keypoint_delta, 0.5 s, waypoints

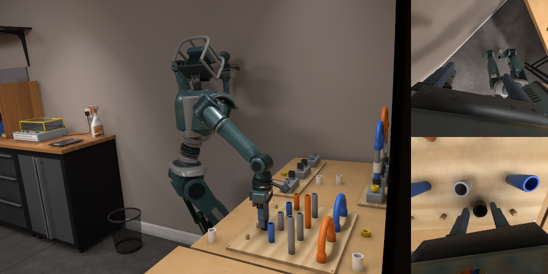R 163 553 1120, -1 100 -1, -39 -1 -92, 47. L 116 173 2140, 0 100 -1, 7 -1 -100, 110. Base. Camera 585, -2 21 98, 100 8 0

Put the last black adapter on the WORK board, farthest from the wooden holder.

R499507500485500462516500536 L500500500 B500500500
